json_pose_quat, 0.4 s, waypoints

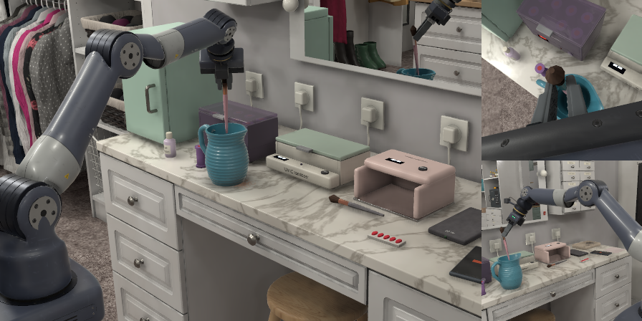R 748 219 271, 41 45 -79, 74 -68 0, 15. Camera -487 -1317 771, 60 72 -34, 76 -65 -4
{"arm": {"position": [0.748, 0.219, 0.271], "rotation": [0.130, -0.867, -0.380, -0.294], "gripper": 0.015}}

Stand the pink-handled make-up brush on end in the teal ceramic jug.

{"arm": {"position": [0.746, 0.219, 0.184], "gripper": 0.000}}
